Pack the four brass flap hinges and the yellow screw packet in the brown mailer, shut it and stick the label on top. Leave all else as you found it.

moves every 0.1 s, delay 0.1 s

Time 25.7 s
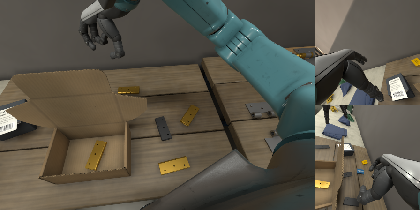C553 R471561333490598484417500556034t515513609i515580610m507544575e556555331 L384559298477591535560542432096t515512623i521394624m504394625e381563208 E470553

R503542536499516500500
R502544534499516500500
R501546533499516500500
R501547531499516501500
R500547529500517501500
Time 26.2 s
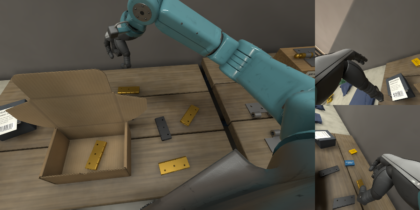C553 R472584352486598484436503577034t515513609i515580610m507544575e560565328 L384559298477591535560542432096t515512623i521394624m504394625e381563209 E470553

R500548526500518501500
R499548524500519501500
R498546521501520501500
R498543517502520501500e489515491
R497539512502519501500
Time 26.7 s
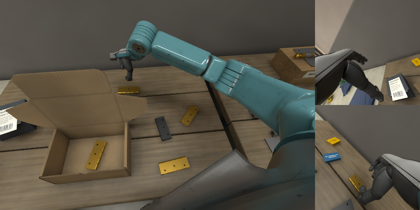C553 R472609366480597489465503594034t515513609i515580610m507544575e558576323 L384559298477591535560542432096t515512623i521394624m504394625e381563209 E470553

R497534508502518502500
R497528505501516502500
R498520502501513501500
R499511501501508500500
R499505500501504500500
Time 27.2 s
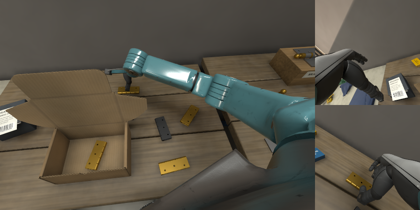C553 R471625371476597498494501600034t515513609i515580610m507544575e551582318 L384559298477591535560542432096t515512623i521394624m504394625e381563208 E470553

hold
hold
hold
R501509500
R501518500
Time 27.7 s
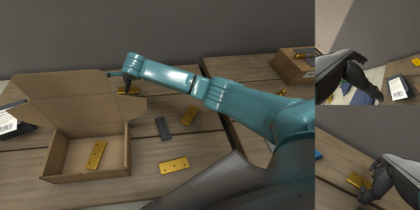C553 R470627371476597500498500600034t515513609i515580610m507544575e550583317 L384559298477591535560542432096t515512623i521394624m504394625e381563208 E470553

R500522500
R499520500
R499518500
R498516500
R499510500
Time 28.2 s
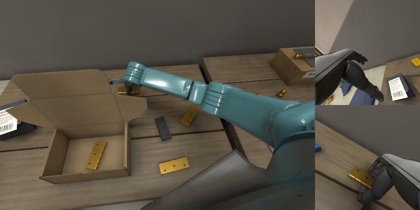C553 R470636371476597500498500600034t515513609i515580610m507544575e549586315 L384559298477591535560542432096t515512623i521394624m504394625e381563208 E470553

hold
hold
R500501500t501506497i501494497
Rt502512497i502489497
Rt502512498i502489499
Rt501506499i501495500
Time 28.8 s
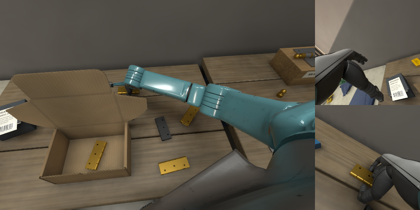C553 R470639371476597499498500600026t516518607i516575608m507544575e548587314 L384559298477591535560542432096t515512623i521394624m504394625e381563208 E470553

Rt499499499i500498499
Rt500505498i501492496m500500497
Rt500511496i502488494
Rt501513496i502487494m500500497
Rt501514496i502485495m500500497
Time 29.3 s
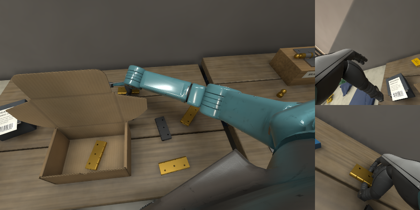C553 R470639371476597500498500600022t516521606i517571607m507544572e548587314 L384559298477591535560542432096t515512623i521394624m504394625e381563208 E470553

Rt501515496m500500497
Rm500500497
Rt501515495m500500497
hold
R500499500m500500497
R500492500500498500500
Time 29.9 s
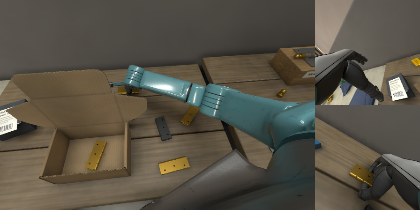C553 R470639371476597500498500600021t516521607i517571608m507544567e548587314 L384559298477591535560542432096t515512623i521394624m504394625e381563208 E470553

R501482500500494500500m500500497
R502472501500489499500e513487512
R503466500499484498500e515482515
R506461499499482498500i503485493m500501499e518480515
R509458498499481498500
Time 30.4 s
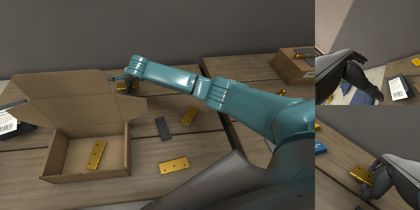C553 R471629371478597496483500599021t516521607i517571608m507544564e553582318 L384559298477591535560542432096t515512623i521394624m504394625e381563208 E470553

R512456496499480498500
R514454494499479498500
R517451490499480498500
R519449486499480498500
R521449482498481498500
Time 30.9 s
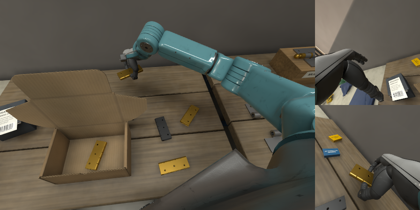C553 R477606368484598488450502586022t516521607i517571608m507545563e564572324 L384559298477591535560542432096t515512623i521394624m504394625e381563208 E470553

R521450479498482498500
R521451476499484499500
R521453472499484499500e519478504
R520455469498485499500e517478503
R519457466498486499500
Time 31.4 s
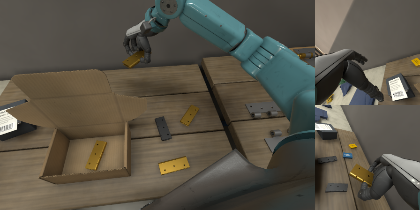C553 R488581356491598483425505566022t516521607i517571608m507545563e575561327 L384559298477591535560542432096t515512623i521394624m504394625e381563208 E470553

R517460462499487499500
R515462458499488499500
R512466454499488499500
R508471451498489499500
R503478448498490499500
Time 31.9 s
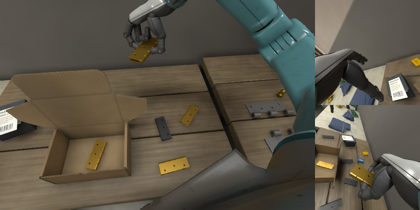C553 R497561335497598481412507547022t516521607i517571608m507545563e580552328 L384559298477591535560542432096t515512623i521394624m504394625e381563208 E470553

R496487445499490500500
R488500446499492500500
R481511449499493500500
R475523456499495500500
R471532463499497501500
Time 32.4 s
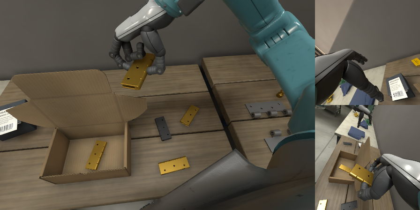C553 R494557308501598480406507532022t516521607i517571608m507545563e572550330 L384559298477591535560542432096t515512623i521394624m504394625e381563208 E470553

R469539472500498501500
R469542478t502515495
R468545484500500502500
R468547489
R469548493501501502500
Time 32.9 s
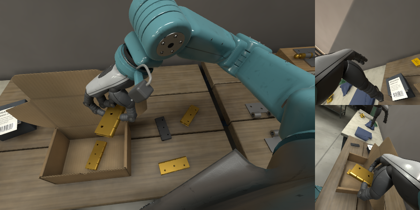C553 R478578293501598480404507529022t517521607i517571608m507545563e557562329 L384559298477591535560542432096t515512623i521394624m504394625e381563208 E470553

R469548495501502502500
R470549498501503502500
R471551500501503501500
R472551502501504501500
R473551504502504502500e491522484
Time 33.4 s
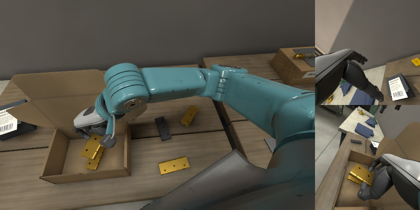C553 R462603291498598481405504532022t517521607i517571608m507545563e550577321 L384559298477591535560542432096t515512623i521394624m504394625e381563208 E470553

R477550505502505503500e494520484
R481548505502506502500e495520484
R488539504501506502500
R494529503501504502500
R498522503501503501500
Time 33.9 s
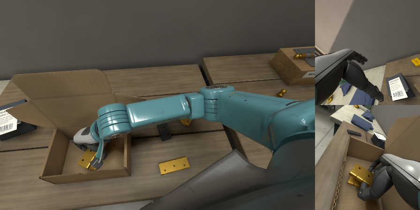C553 R451627292494598483408501539022t517521607i517571608m507545563e546587313 L384559298477591535560542432096t515512623i521394624m504394625e381563208 E470553

R500518502
R500511501
hold
hold
hold
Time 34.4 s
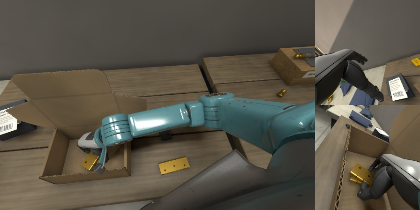C553 R450635293493598484409500542022t517521607i517571608m507545563e547591310 L384559298477591535560542432096t515512623i521394624m504394625e381563208 E470553

Rt501508498i501492497
Rt499500500i500499500
Rt500499500i500501500
Rt500498500i500502500
Rt499497500i500502500
Rt499497500i500503500
Rt498493504i498508502m500499504
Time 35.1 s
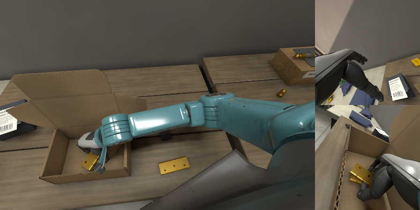C553 R450635293493598484409500542025t517519607i517573608m507545563e547591310 L384559298477591535560542432096t515512623i521394624m504394625e381563208 E470553

Rt499495502m500498507
Rt499497501m500498507
Rm500500506
R500494500501499501500m500501505
R501483499504497502500i500499500
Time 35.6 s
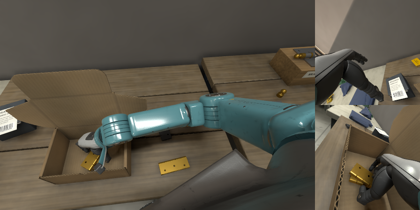C553 R450635293493598484409500542034t516513609i515581610m507543571e547591310 L384559298477591535560542432096t515512623i521394624m504394625e381563208 E470553

R502469498506495502500
R502457497507494503500e497484514
R503449497507494503500e495480516
R505446497506495503500e494479516
R507446497506495503500e494478515
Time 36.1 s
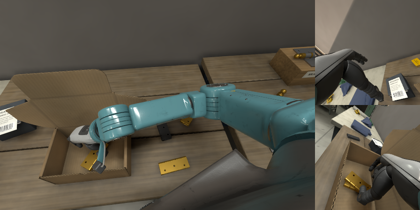C553 R451618292489599493406492534034t516513609i515580610m507544574e546585315 L384559298477591535560542432096t515512623i521394624m504394625e381563208 E470553

R508446498506496503500
R509446500505496503500
R510446502504496503500
R512447505505496502500
R513447507505497502500
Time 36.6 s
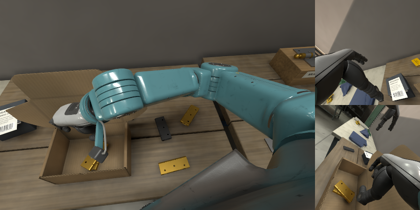C553 R455589292483599502405483525034t516513609i515580610m507544574e544573323 L384559298477591535560542432096t515512623i521394624m504394625e381563208 E470553

R515449511504497503500e505468514
R518451515504498503500e512468514
R522455520505498503500
R524459525505498503500
R527468532504499503500
